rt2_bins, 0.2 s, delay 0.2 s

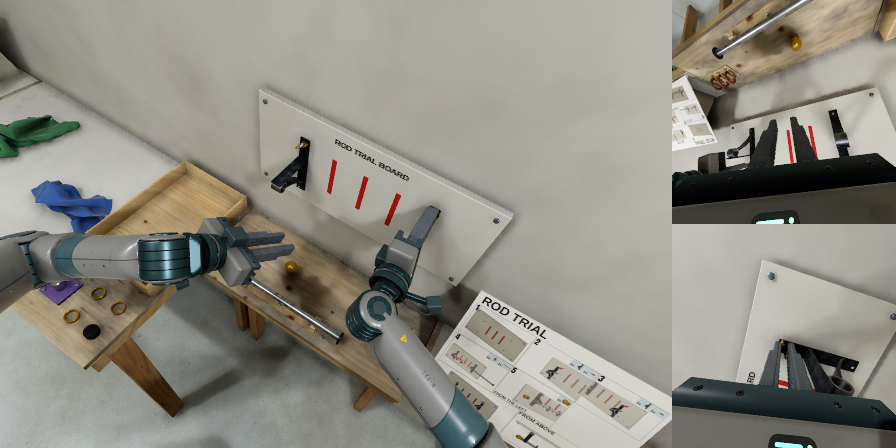R 776 -68 380, 100 6 0, 1 -15 -99, 12. L 585 155 287, 81 -25 -53, 30 96 0, 25. Base. Camera 231 -115 951, 56 25 -79, 56 -82 14

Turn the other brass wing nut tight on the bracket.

0 128 128 128 208 132 129 242 128 128 128 128 128 128 206 128 128 128
